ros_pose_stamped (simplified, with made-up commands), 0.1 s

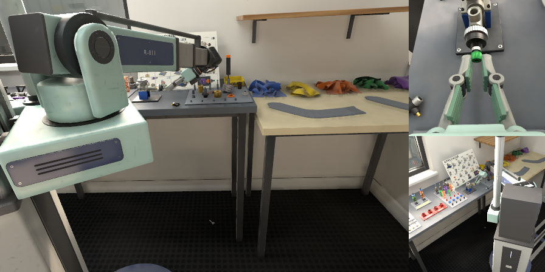R 390 470 901, -77 37 -53, 48 87 -9, 12. Base. Camera 68 -543 1161, 39 81 -44, 89 -45 -5
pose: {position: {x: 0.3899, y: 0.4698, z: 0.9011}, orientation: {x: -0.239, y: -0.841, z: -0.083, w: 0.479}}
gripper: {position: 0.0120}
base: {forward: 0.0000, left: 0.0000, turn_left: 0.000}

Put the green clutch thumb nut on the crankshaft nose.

pose: {position: {x: 0.3907, y: 0.4693, z: 0.9011}, orientation: {x: -0.239, y: -0.840, z: -0.083, w: 0.479}}
gripper: {position: 0.0222}
base: {forward: -0.0001, left: 0.0000, turn_left: 0.000}
